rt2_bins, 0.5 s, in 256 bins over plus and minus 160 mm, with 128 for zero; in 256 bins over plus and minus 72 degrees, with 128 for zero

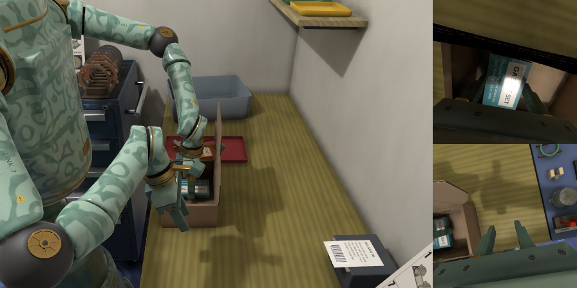R 393 -204 942, 35 -2 -94, -4 -100 0, 40. L 420 52 831, -1 0 -100, -6 -100 0, 74. Base. Camera 391 -805 1507, 10 85 -52, 99 -10 3

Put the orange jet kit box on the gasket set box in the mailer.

0 128 128 128 128 128 128 163 128 128 121 128 128 128 61 128 128 128
